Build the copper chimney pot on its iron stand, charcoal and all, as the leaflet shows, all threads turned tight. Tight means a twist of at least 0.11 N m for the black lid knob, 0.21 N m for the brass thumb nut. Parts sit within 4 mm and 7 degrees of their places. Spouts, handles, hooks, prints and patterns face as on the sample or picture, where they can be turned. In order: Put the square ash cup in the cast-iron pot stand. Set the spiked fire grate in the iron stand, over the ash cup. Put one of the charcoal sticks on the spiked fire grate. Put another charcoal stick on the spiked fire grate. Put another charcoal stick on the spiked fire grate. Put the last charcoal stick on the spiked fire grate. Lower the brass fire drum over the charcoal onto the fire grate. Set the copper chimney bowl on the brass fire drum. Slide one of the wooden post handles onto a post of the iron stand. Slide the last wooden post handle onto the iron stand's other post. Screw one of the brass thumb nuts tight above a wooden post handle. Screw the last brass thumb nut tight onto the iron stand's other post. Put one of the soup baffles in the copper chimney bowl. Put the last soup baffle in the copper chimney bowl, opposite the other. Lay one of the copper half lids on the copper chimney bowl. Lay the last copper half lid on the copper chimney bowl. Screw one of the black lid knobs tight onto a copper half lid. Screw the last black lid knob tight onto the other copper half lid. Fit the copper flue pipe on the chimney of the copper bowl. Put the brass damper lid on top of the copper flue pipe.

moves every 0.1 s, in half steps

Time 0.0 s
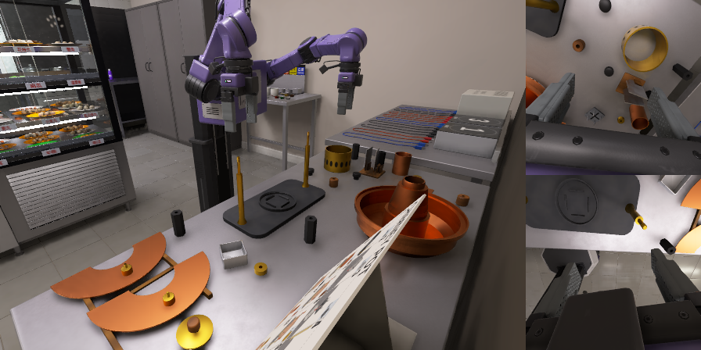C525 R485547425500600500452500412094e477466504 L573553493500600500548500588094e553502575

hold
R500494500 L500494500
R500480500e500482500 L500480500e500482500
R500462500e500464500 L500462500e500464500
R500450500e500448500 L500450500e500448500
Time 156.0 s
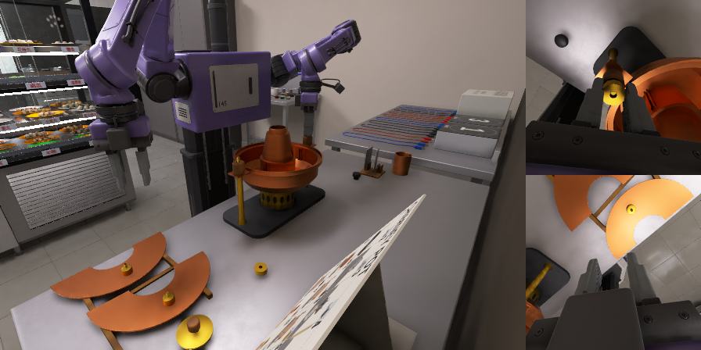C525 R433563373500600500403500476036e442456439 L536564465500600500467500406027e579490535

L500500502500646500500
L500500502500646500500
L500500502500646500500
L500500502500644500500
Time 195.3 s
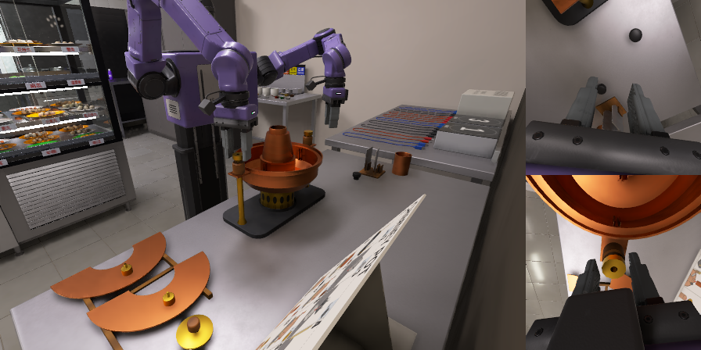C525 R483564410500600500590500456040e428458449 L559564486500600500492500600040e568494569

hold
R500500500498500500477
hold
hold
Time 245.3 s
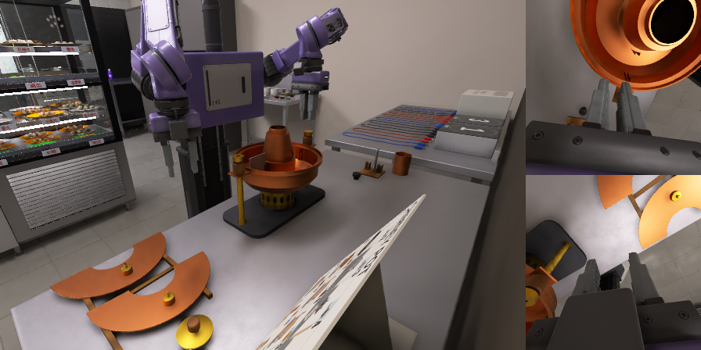C525 R453563388500600500409500459040e435455450 L534549448499600499423501564015e563482525

L617542579502494500500
L617544579502494498500
L617544579502492498500
L617544579
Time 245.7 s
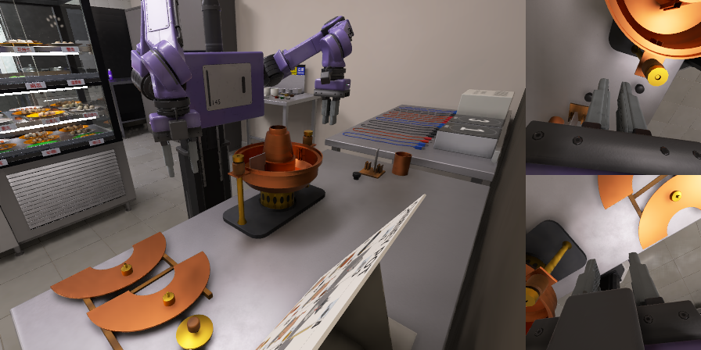C525 R453563388500600500409500459040e435455450 L553556461500600499420501561015e570486540

L617542579502492500500
L617542579
L617544579502492500500
L617544579
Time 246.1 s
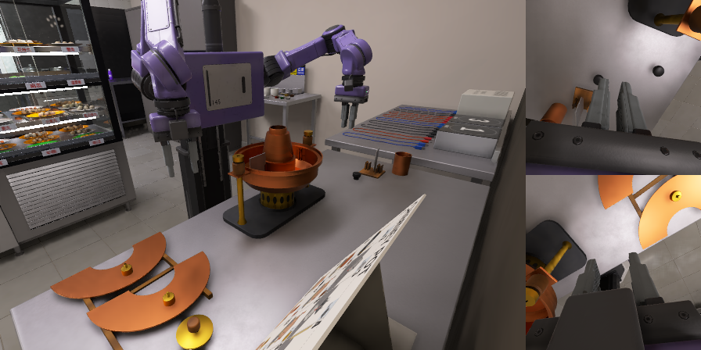C525 R453563388500600500409500459040e435455450 L572562473499600499418500558015e574492554

L617544579502492498500
L617544579
L617542579502492498500
L617542579
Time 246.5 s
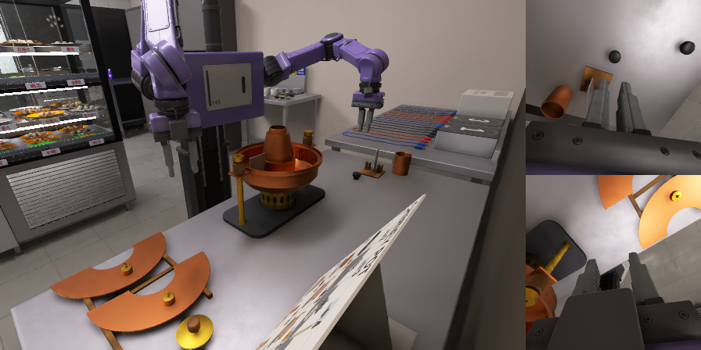C525 R453563388500600500409500459040e435455450 L591569485500600499416500555015e575498565

L617542579500492498500
L606538571
L587532559502494500500
L560522541
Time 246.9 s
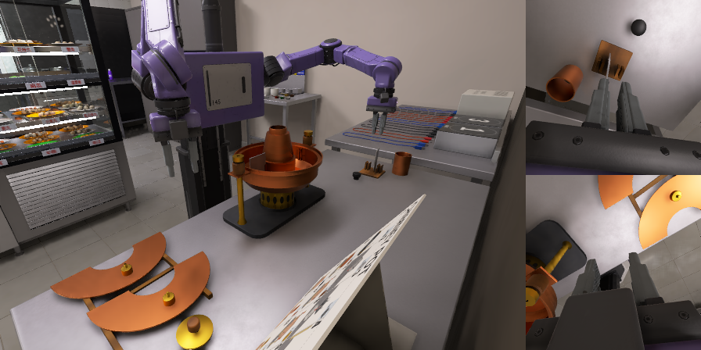C525 R454563388500600500409500459040e435455450 L607575496500600499414500552015e575503572

L534512523
hold
L504502504500500498500
L500500500
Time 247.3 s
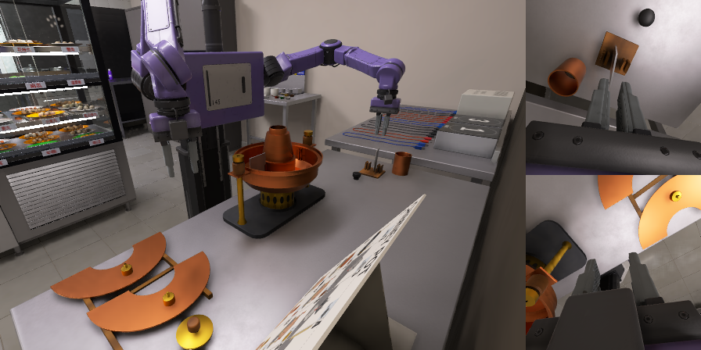C525 R453563388500600500409500459040e435455450 L610576498500600500414500551015e575504572

hold
L500502500
L500518498
L500536498
L498554498
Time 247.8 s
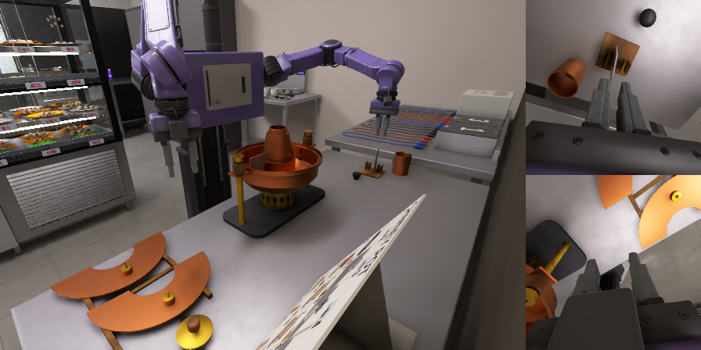C525 R453563388500600500409500459040e435455450 L610578498500600500414500551015e575504572

L498566500
L498566500
L500560500
L500552500
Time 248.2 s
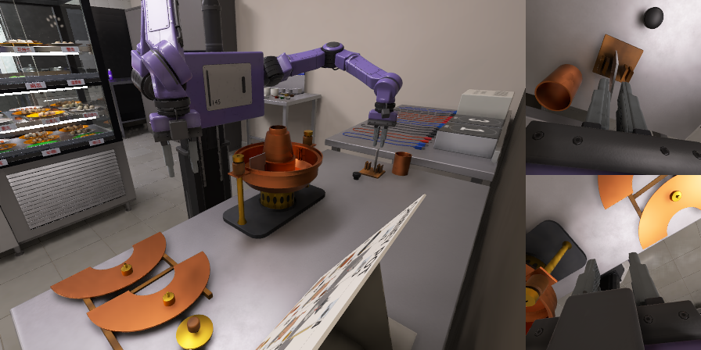C525 R453563388500600500409500459040e435455450 L610588498500600500414500551015e576507570

L500546500
L500536500
L500526500
hold
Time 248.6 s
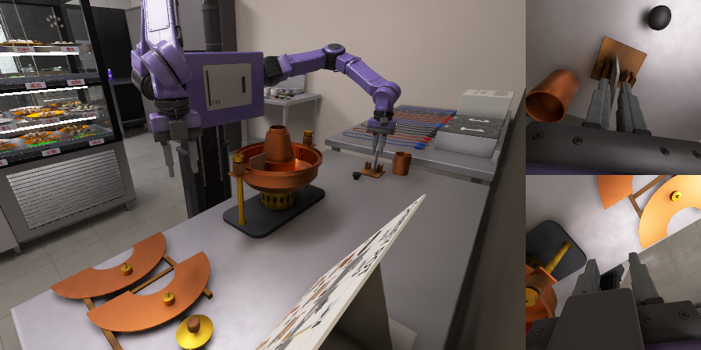C525 R453563388500600500409500459040e435455450 L610595498500600500414500551015e577509568

hold
hold
L500500500500500500486
hold
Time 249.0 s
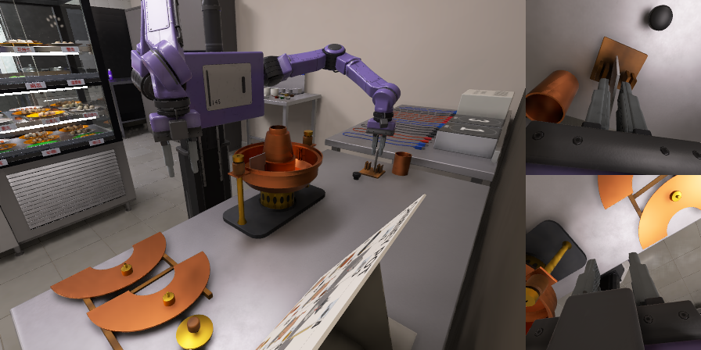C525 R453563388500600500409500459040e435455450 L610596498500600500414500551015e577509568

hold
hold
L500496500
L500474500
L498448498500498500500
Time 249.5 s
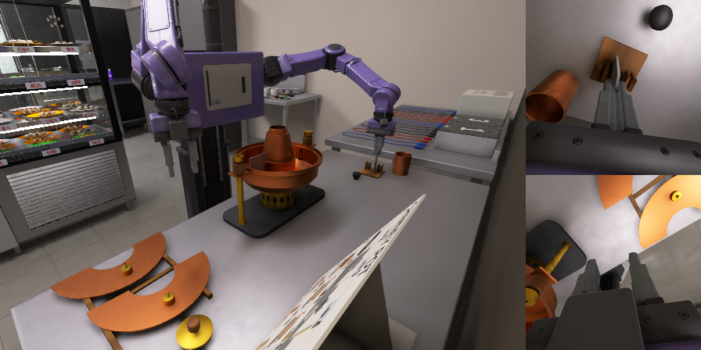C525 R453563388500600500409500459040e435455450 L610595498500600500414500551003e577509568

L490414495500490500500
L479396490500480500500
L466406483500468500500
L456428478500458500500
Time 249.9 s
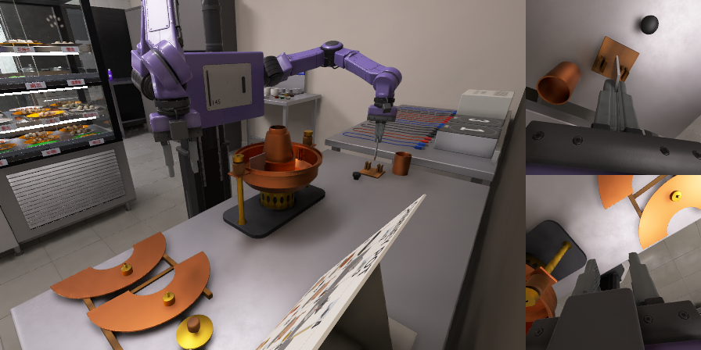C525 R453563388500600500409500459040e435455450 L608581496500600499410501543003e575505571

L450448474500452500500
L448458472500450500500
L448460472500450500500
L446460472500448502500
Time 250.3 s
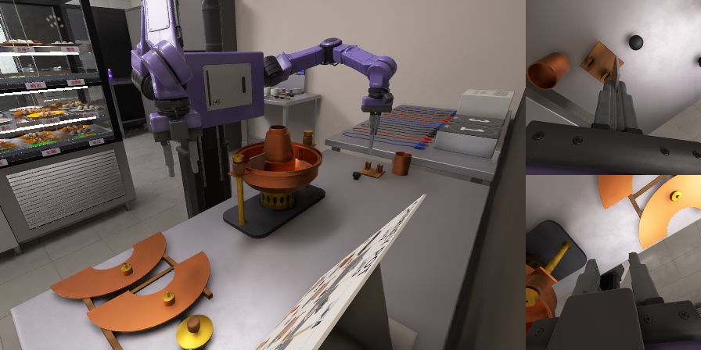C525 R454563388500600500409500459040e435455450 L600573492501600500402501517003e575502571

L446460472500448502500
L446460472500448500500
L448460472500450500500
L448460472500448500500
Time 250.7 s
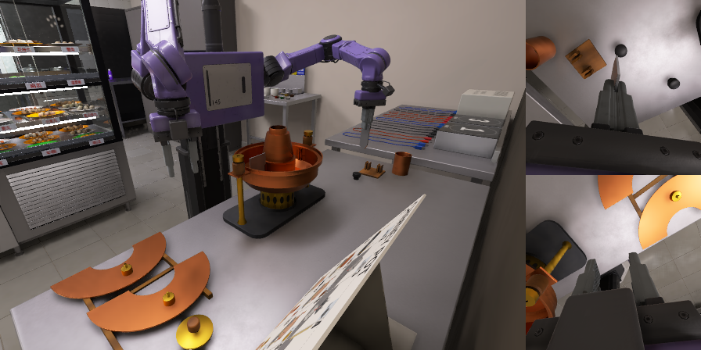C525 R453563388500600500409500459040e435455450 L591567488501600500401501488003e574499569

L448460472500448500500
L448462472500448500500
L446462472500450500500
L446462472498450500500
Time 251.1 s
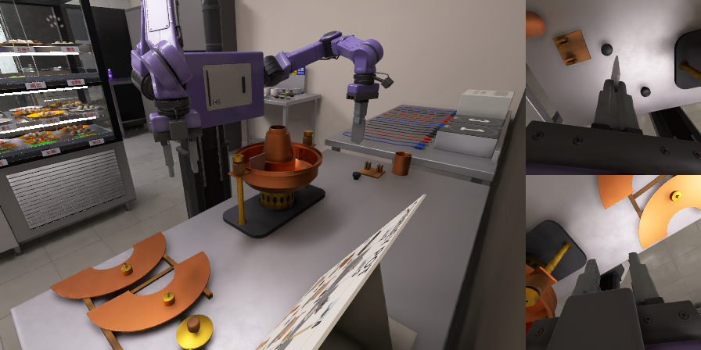C525 R453563388500600500409500459040e435455450 L582560483501600500408501460003e574496566

L446460472500448500500
L448460472500448500500
L448460472500448502500
L447460470498448502500
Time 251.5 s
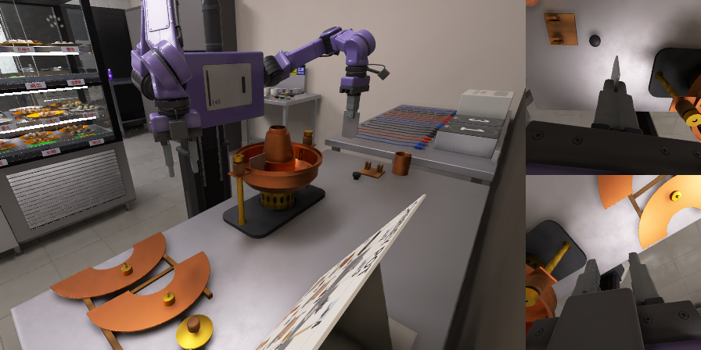C525 R453563388500600500409500459040e435455450 L574554479501600500423501436003e573492562

L446460472500448500500
L446460472500448500500
L446460472500450500500
L448462472500450500500
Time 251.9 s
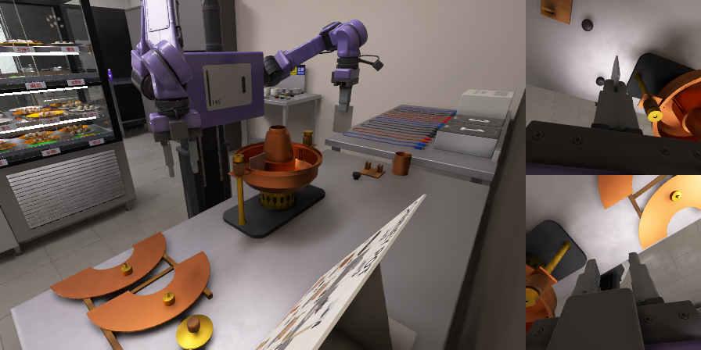C525 R453563388500600500409500459040e435455450 L565548474500600500445500416003e572489558

L448462472500450500500
L448462472500448500500
L448462472498448500500
L448466472498448500500
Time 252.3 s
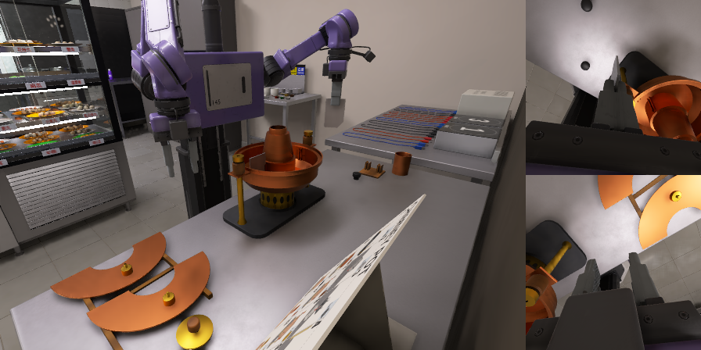C525 R453563388500600500409500459040e435455450 L556542470501600500471500404003e570485552

L448470472498448502500
L446474472500448502500
L446480472500448502500
L446482472500450500500
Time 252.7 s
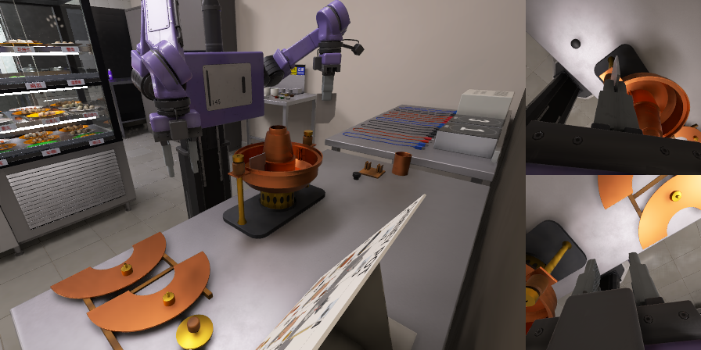C525 R453563388500600500409500459040e435455450 L548537465500600500500500400003e568481547

L448484472500450500500
L448484472500450500500
L448486472500448500500
L446486472500448500500
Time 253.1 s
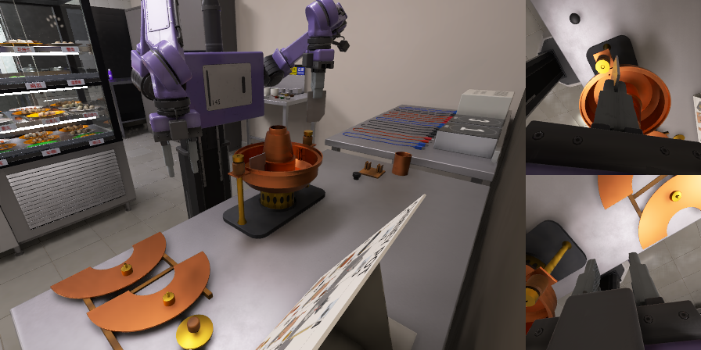C525 R453563388500600500409500459040e435455450 L539535461500600500528500404003e565479540

L448486472500448500500
L448484472498448500500
L448486472498448500500
L448492474498450500500
